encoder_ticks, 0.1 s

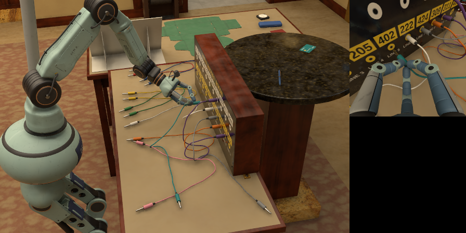R joints -22 35 117 -109 54 -79, 556 42 102, 70 -51 -50, -71 -50 -50, 7, tips 0 -17 147, 9 1 145, -8 1 145. Torso joints 278. Base. Camera 280 -1403 1085, 11 80 -58, 98 -17 -4
1793,2445,3379,806,2657,1149,7,0,-17,147,9,1,145,-8,1,145,278,0,0,2048

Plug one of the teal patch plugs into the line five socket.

1795,2443,3380,801,2655,1156,0,0,-15,147,-6,-2,137,5,-2,138,278,0,0,2048
